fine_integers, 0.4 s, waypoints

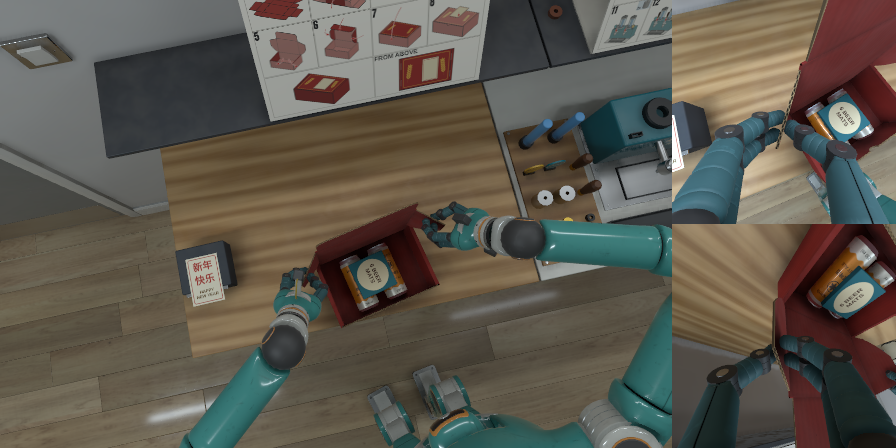R 552 -148 207, 45 32 -83, -55 83 2, 0, tips 0 -12 145, 12 3 144, -12 6 146. L 556 148 204, 45 -32 -83, -56 -83 1, 0, tips 0 8 145, 12 -6 146, -12 -10 147. Base. Camera 470 116 1193, 16 -7 -98, -41 -91 0
55183,-14751,20671,-7381,24697,2553,0,0,-1161,14522,1152,300,14434,-1151,593,14613,55624,14787,20388,27233,-8362,8198,0,0,756,14479,1151,-600,14612,-1152,-1019,14698,0,0,0

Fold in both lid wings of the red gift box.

54481,-13211,20592,-3792,25379,1402,0,0,-160,14105,1152,-86,14249,-1151,-107,14313,54958,13160,20525,28814,-4542,8688,0,0,-159,14008,1152,-84,14319,-1152,219,14232,3,-1,0
